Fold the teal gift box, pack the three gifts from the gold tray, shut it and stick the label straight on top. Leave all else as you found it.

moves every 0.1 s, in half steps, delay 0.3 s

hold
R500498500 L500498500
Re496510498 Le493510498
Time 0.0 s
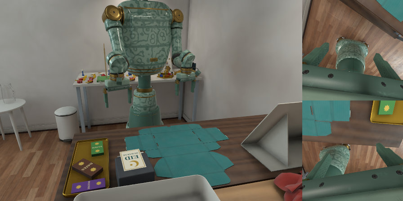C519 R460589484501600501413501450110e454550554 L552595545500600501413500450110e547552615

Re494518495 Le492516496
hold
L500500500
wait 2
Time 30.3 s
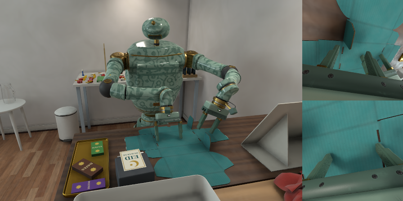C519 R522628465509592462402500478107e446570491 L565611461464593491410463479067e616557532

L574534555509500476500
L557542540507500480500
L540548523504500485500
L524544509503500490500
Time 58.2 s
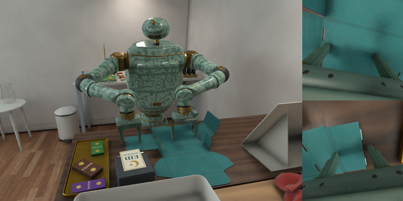C519 R477628457508600502403508479070e414566498 L542628468504598482402500478106e595559520

hold
hold
hold
hold
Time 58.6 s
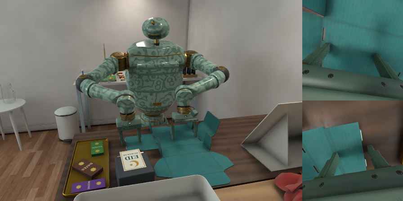C519 R477629457507600502403507479070e414566498 L542628468504598482402500478106e595559520

hold
R502502499
R510502500
R517502502
R518502501
R514502499
R510502500500500500500
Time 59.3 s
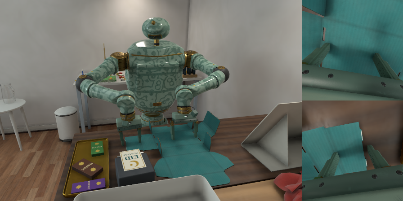C519 R478629458507600502403508479070e415566498 L542628468504598482402500478106e595559520

R510500500
R510496500
R509490498
R510482500501498492500
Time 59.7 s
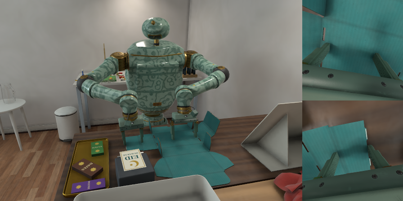C519 R479629458506600501402506479071e416566497 L542628468504598482402500478106e596559520

R512474499504498485500
R516468501504500479500
R518464501505500476500
R524462502506498471500
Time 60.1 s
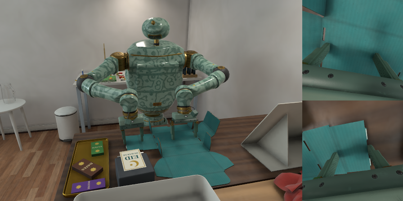C519 R479626458509600502403509479071e415565498 L542628468504598482402500478106e596559520

R528460504508498467500
R536462505508498464500
R538470507508500464500
R528486504505500474500
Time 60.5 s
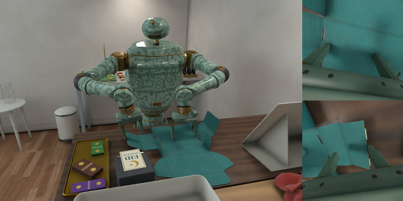C519 R482617458525597505406526480071e410563500 L542628468504598482402500478106e596559520

hold
hold
hold
hold
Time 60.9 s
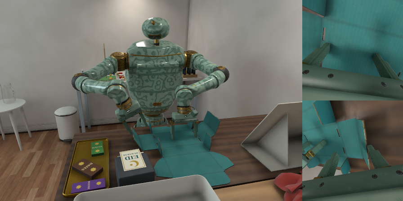C519 R487611459543590509412544481070e408564501 L542628468504598482402500478106e596559520

R486514495500500513500
R466524491496500528500
R459540488492500533500
R462558489494500535500
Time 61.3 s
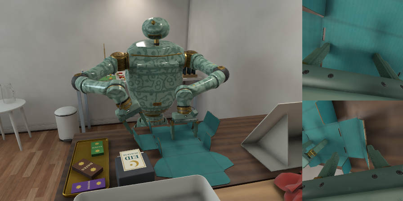C519 R486611459542590509412543481070e409564501 L542628468504598482402500478106e596559520

R477564492494500535500
R494560495493502530500
R506536498496502518500
R516512501
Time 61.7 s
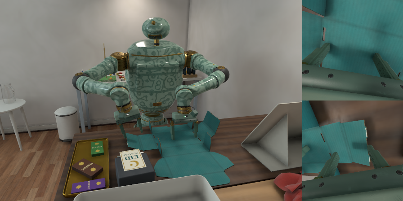C519 R478621458518598504404519479070e412564499 L542628468504598482402500478106e596559520

R518488501
R518472501
R521464502
R525466504500498500484
